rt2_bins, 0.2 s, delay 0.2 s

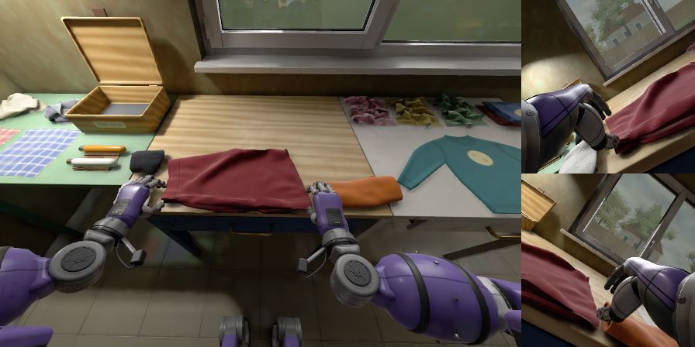R 405 -144 854, 64 3 -77, 77 -3 64, 37, tips 15 21 125, 21 73 125, 4 73 125, -13 74 122. L 417 289 858, 59 -7 -80, -81 2 -59, 40, tips 15 -20 124, 21 -75 125, 4 -74 125, -13 -75 121. Base. Head 0 53. Camera 164 1 1297, 61 0 -80, 0 -100 0

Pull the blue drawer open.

0 121 111 130 125 115 126 159 128 128 128 128 128 128 128 128 128 128 128 128 122 123 140 131 140 131 149 128 128 128 128 128 128 128 128 128 128 128 128 128 128 128 128 128
